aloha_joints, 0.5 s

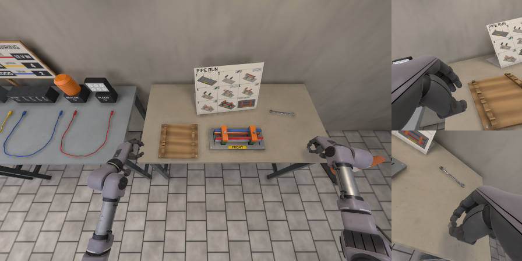R joints 9 45 71 47 -49 -6, 494 -618 103, 0 -1 -100, 99 -15 0, 0, tips 14 36 124, 21 57 125, 5 44 65, -12 41 57, -27 39 52. L joints -13 17 116 28 -42 18, 475 273 153, 34 -41 -84, -94 -15 -31, 26, tips 15 -26 124, 22 -67 125, 5 -68 125, -11 -40 66, -27 -37 60. Torso joints 608. Base. Head 0 63. Camera 223 0 853, 45 0 -89, 0 -100 0
[-0.234, 0.294, 2.032, 0.483, -0.731, 0.313, 0.27, 0.015, -0.026, 0.124, 0.022, -0.067, 0.125, 0.005, -0.068, 0.125, -0.011, -0.040, 0.066, -0.027, -0.037, 0.060, 0.164, 0.779, 1.240, 0.827, -0.852, -0.107, 0.00, 0.014, 0.036, 0.124, 0.021, 0.057, 0.125, 0.005, 0.044, 0.065, -0.012, 0.041, 0.057, -0.027, 0.039, 0.052, 0.608, 0.000, 0.000, 0.000, -0.001, 1.099]

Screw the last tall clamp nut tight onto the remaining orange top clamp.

[-0.234, 0.293, 2.032, 0.481, -0.731, 0.313, 0.27, 0.015, -0.026, 0.124, 0.023, -0.067, 0.125, 0.005, -0.068, 0.125, -0.012, -0.040, 0.065, -0.027, -0.037, 0.060, 0.266, 0.692, 1.358, 0.895, -1.062, -0.385, 0.00, 0.017, 0.049, 0.120, 0.020, 0.045, 0.120, 0.005, 0.045, 0.063, -0.012, 0.042, 0.056, -0.027, 0.039, 0.052, 0.608, 0.000, 0.000, 0.000, -0.001, 1.099]
